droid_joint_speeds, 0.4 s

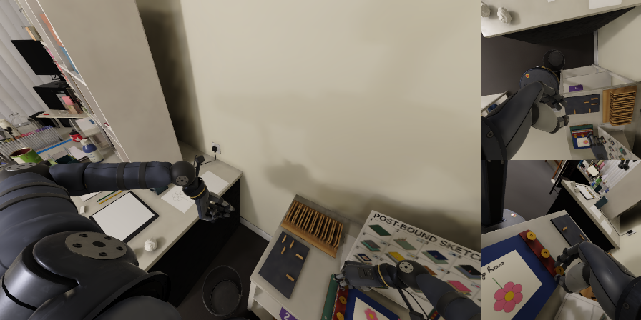R joints 48 44 -83 69 112 -56 -98, 457 -231 60, 0 0 -100, -22 98 0, 11, tips 11 35 123, 24 60 124, 5 61 125, -10 40 58, -21 40 53. L joints 30 83 -48 132 83 -59 156, 388 234 305, 33 -81 -49, 19 -45 87, 17, tips 15 -31 125, 24 -62 126, 6 -63 125, -10 -40 66, -21 -39 60. Torso joints 867. Base. Camera 124 40 809, 67 37 -64, 48 -88 0

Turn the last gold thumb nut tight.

[-0.03, 0.04, 0.02, 0.06, -0.01, 0.10, 0.13, 1.00, 0.003, 0.002, -0.001, 0.000, 0.000, 0.000, 0.000, 0.000, 0.000, -0.002, 0.002, -0.001, 0.000, 0.000, 0.000, 0.00, 0.00, 0.00, 0.01, -0.01, -0.01, 0.01, 0.83, 0.000, 0.000, 0.000, 0.000, 0.000, 0.000, 0.000, 0.000, 0.000, 0.000, 0.000, 0.000, 0.000, 0.000, 0.000, 0.000, 0.000, 0.000, 0.000]
